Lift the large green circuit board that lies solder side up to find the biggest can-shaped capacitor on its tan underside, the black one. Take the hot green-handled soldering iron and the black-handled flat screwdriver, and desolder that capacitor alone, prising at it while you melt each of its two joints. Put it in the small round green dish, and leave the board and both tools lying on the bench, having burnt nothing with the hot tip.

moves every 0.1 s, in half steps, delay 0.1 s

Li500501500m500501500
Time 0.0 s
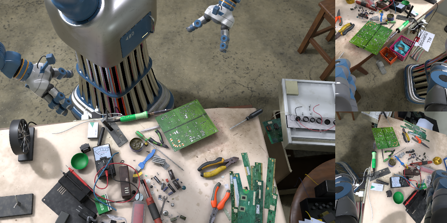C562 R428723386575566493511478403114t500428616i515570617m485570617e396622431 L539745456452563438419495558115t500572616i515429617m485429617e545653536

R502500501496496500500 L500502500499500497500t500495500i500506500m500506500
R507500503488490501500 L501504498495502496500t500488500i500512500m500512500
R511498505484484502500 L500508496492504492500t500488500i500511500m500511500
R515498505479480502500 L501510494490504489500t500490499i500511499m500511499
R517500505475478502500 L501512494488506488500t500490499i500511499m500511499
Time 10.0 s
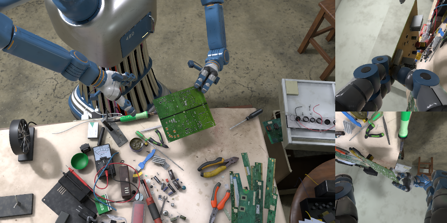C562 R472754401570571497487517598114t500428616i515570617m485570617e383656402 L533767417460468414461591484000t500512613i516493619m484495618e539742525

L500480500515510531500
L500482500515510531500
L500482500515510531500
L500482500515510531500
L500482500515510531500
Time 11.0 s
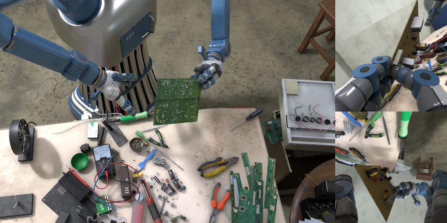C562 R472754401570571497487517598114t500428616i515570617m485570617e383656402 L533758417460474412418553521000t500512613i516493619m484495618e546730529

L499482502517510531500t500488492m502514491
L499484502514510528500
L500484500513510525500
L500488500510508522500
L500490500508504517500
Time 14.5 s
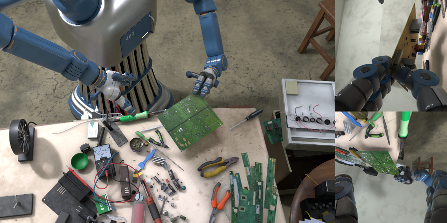C562 R472754401570571497487517598114t500428616i515570617m485570617e383656402 L533778417460466415491594467000t500512613i515493619m484495618e531749520

hold
hold
hold
hold
Lt500489492i498517488m503513491
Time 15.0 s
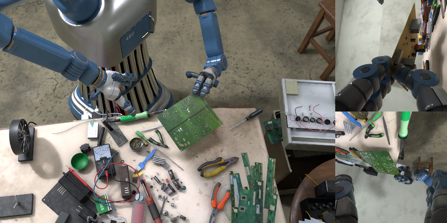C562 R472754401570571497487517598114t500428616i515570617m485570617e383656402 L533778417460466415491594467000t500512613i515493619m484495618e531749520

hold
hold
L497516501503494499500e502498501
L497536501505488498500e499498502
L499544502508486497500e497504501
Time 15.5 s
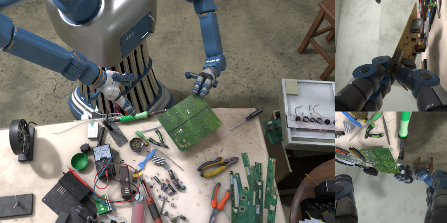C562 R472754401570571497487517598114t500428616i515570617m485570617e383656402 L533780417462468413493595469000t500512613i515494619m485495618e532749520

L499540502509488495500e497504503
L499530502509492495500
L498518499511498496500
L498512499512500497500
L500510500511500496500
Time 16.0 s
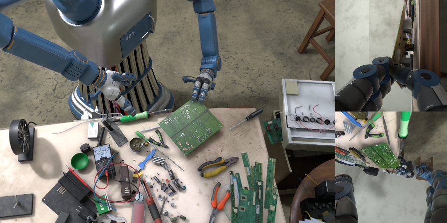C562 R472754401570571497487517598114t500428616i515570617m485570617e383656402 L533789417468478408499597477000t500512613i514494618m485495618e532749521

L502508501511500496500
L500508500513500495500
L499508502513500495500t500489493i501516490m502514491
L499508502511500496500
L500508500511500496500
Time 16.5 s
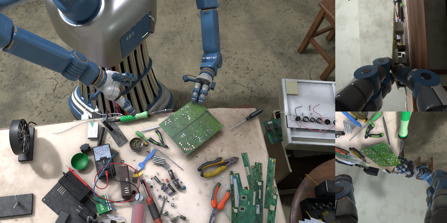C562 R472754401570571497487517598114t500428616i515570617m485570617e383656402 L533791417467489406502599488000t500513614i513495618m485496618e535746524

L500508500511500496500t500487492i502515490
hold
L500502500503500499500
Lt500486490i502513490m501514490
hold
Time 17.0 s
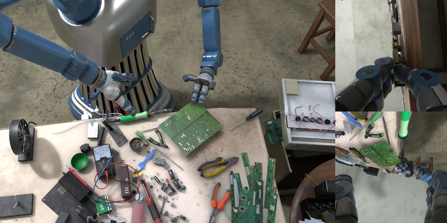C562 R472754401570571497487517598114t500428616i515570617m485570617e383656402 L533792417467495406504600493000t500514615i513496618m485495618e537744525

Lt500489493i502510493m501511493
Lt500496498i501504498m500504498
Lt500501500i500501500m500500501
Lt500502500i500501500
Lt500502500i500499500m500499500
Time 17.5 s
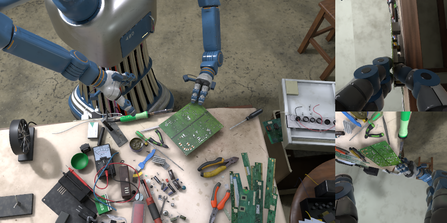C562 R472754401570571497487517598114t500428616i515570617m485570617e383656402 L533793417467495406505600493000t500515615i514493619m485494619e537744525

Lt500502500m500499501
Lt500506500i500495502m500495502
Lt500512500i501486499m500485498
Li502478494m500483495
Lt500507501i502482495m500485499
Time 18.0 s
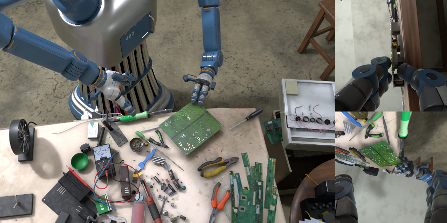C562 R472754401570571497487517598114t500428616i515570617m485570617e383656402 L533793417467495406505600494011t500523615i514490619m485489619e537744525

Lt500501501i501488499m500490500
Lt500498501i500496502m500496501
Lt500497500i500500502
hold
L500500504
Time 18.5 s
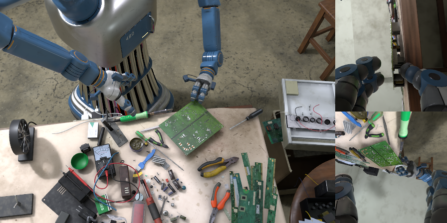C562 R472754401570571497487517598114t500428616i515570617m485570617e383656402 L533793417467495406505600494025t500525616i515476617m485478617e537744525

L507500525i500501500
L517500545
L527488553507500499500
L528472552515500496500
L528454530524500491500
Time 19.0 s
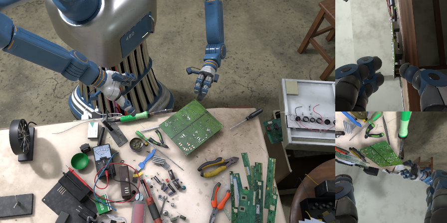C562 R472754401570571497487517598114t500428616i515570617m485570617e383656402 L538791427467500406505600498024t500524616i515477617m485478617e540742533

L525438507532502488500
L525434498533502484500
L526442496530504482500
L525458493523510477500
L524474491516516474500
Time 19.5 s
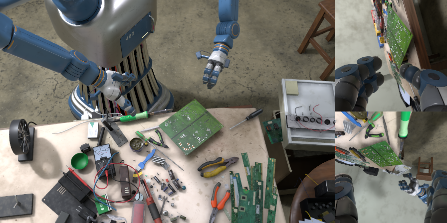C562 R472754401570571497487517598114t500428616i515570617m485570617e383656402 L545776429467530410520595525024t500524616i515477617m485478617e553715539

L522486490508520473500
L522496490504522471500
L519500491504524471500
L519500491502524470500e496468455
L519500491502522470500
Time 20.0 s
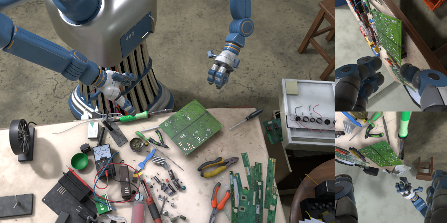C562 R472754401570571497487517598114t500428616i515570617m485570617e383656402 L551773426461546420550583523024t500524616i515477617m485478617e554699527

L520498489502522470500
L519498491502522470500
L519500491504522471500
L519500491504522471500
L518498488501522472500
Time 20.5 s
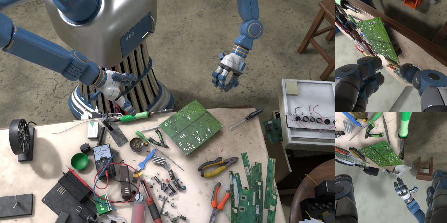C562 R472754401570571497487517598114t500428616i515570617m485570617e383656402 L557773423459559430575565511024t500524616i515477617m485478617e553693517

L517500490501522472500
L519500491502522470500
L519500491504522471500
L519498491504522471500
L519500491502522470500
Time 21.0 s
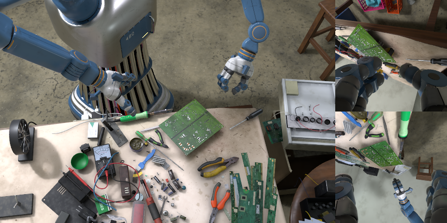C562 R472754401570571497487517598114t500428616i515570617m485570617e383656402 L562773420463572440591542494024t500524616i515477617m485478617e550690508

L519500491502522470500
L517500490502522470500
L517498490502522470500
L519500491504522471500
L519500491504522471500
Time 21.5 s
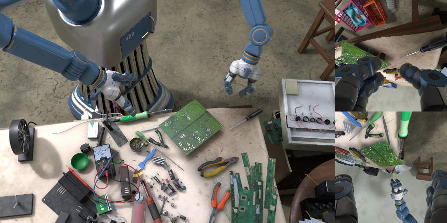C562 R472754401570571497487517598114t500428616i515570617m485570617e383656402 L568773418473582449595515474024t500524616i515477617m485478617e547688501

L517500490502522470500e496502489
L519500491502522470500e500508496
L519500491501522472500
L519500491501522472500
R498500499 L519498491502522470500e496500494
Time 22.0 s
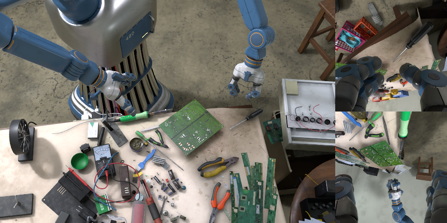C562 R472754401570571497487517598114t500428616i515570617m485570617e384656402 L573773415487588455588490454024t500524616i515477617m485478617e545688498

L517498490502522470500e499504493
L519500491502522470500e495500491
L517500490502522470500e493496490
L517500492503520473500e497502492
L517498492502518475500
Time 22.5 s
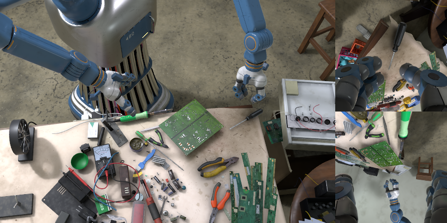C562 R471754401570571497487517598114t500428616i515570617m485570617e383656402 L578774412503591459570468436024t500524616i515477617m485478617e543688495

L513500495503514479500
L508500497502510486500
L503498497501506494500
hold
hold
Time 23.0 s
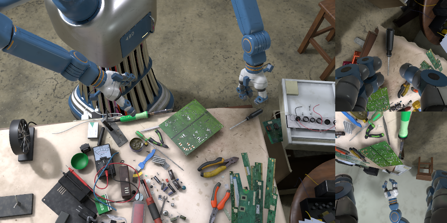C562 R471754401570571497487517598114t500428616i515570617m485570617e383656402 L581773411511591459558461428024t500524616i515477617m485478617e542688493

Lt500504499i500503500m500503500
L500500500t500507502
Lt500509503i500503500m500503500
Lt500509502i500503500m500503500
Lt500510502i500503500m500503500
